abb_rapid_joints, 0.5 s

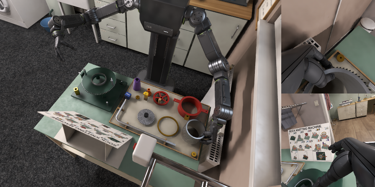R joints 18 59 7 85 103 -69 17, 533 -398 280, 8 82 -57, 100 -10 0, 81, tips 13 -10 103, 18 89 104, 3 90 105, -11 90 102, -24 88 86. L joints 39 46 -25 54 61 -55 68, 636 464 77, 38 -63 -68, -44 -77 47, 3, tips 10 -26 102, 17 -39 104, 6 -46 104, -11 -50 101, -25 -45 92. Torso joints 690. Base. Camera 1048 242 981, -52 -19 -83, -39 92 4
T_ROB_R: MoveAbsJ [18.2,58.8,7.2,84.9,102.9,-68.8,16.9], vmax, fine, tool0;
T_ROB_R: g_MoveTo 80.6;
T_ROB_R: Set_thumb [12.6,-10.4,103.3];
T_ROB_R: Set_index [17.7,89.1,104.2];
T_ROB_R: Set_middle [3.3,89.7,105.3];
T_ROB_R: Set_ring [-10.5,90.0,102.2];
T_ROB_R: Set_little [-23.6,87.9,85.7];
T_ROB_L: MoveAbsJ [39.5,46.5,-25.0,54.4,61.3,-54.5,67.9], vmax, fine, tool0;
T_ROB_L: g_MoveTo 3.1;
T_ROB_L: Set_thumb [10.3,-26.4,102.2];
T_ROB_L: Set_index [16.9,-38.6,103.7];
T_ROB_L: Set_middle [6.3,-45.5,103.9];
T_ROB_L: Set_ring [-10.8,-49.6,101.2];
T_ROB_L: Set_little [-24.6,-44.8,91.9];
Set_torso [689.8];
Set_base [0.0,0.0,0.0];

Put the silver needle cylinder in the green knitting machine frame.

T_ROB_R: MoveAbsJ [17.7,58.7,7.6,84.9,103.0,-68.8,16.5], vmax, fine, tool0;
T_ROB_R: Set_thumb [12.5,-10.3,103.3];
T_ROB_R: Set_index [17.8,89.0,104.3];
T_ROB_R: Set_ring [-10.6,89.9,102.2];
T_ROB_L: MoveAbsJ [39.8,52.0,-25.5,72.1,59.9,-65.0,81.6], vmax, fine, tool0;
T_ROB_L: g_MoveTo 0.1;
T_ROB_L: Set_thumb [20.3,-58.4,85.2];
T_ROB_L: Set_index [16.1,-22.8,94.4];
T_ROB_L: Set_middle [4.3,-34.8,98.0];
T_ROB_L: Set_ring [-10.0,-42.5,98.2];
T_ROB_L: Set_little [-20.9,-38.6,89.3];
Set_torso [691.9];
